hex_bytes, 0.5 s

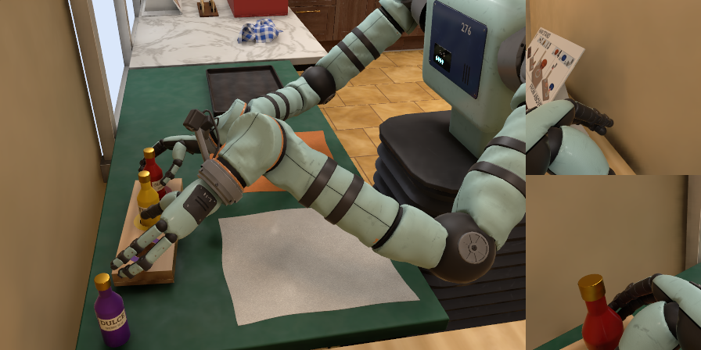R -219 523 796, -53 58 -62, -76 0 65, 51, tips 12 7 105, 18 71 105, 3 71 105. L -163 398 457, -81 58 9, 11 0 99, 81, tips 13 10 103, 18 -89 104, 3 -90 105. Base. Camera 604, 0 55 83, 100 0 0

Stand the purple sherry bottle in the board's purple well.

7FF8065548008008005BB80080080080080080080080080059D8079A880080080041D80276980E7FF89A810800875800800800800
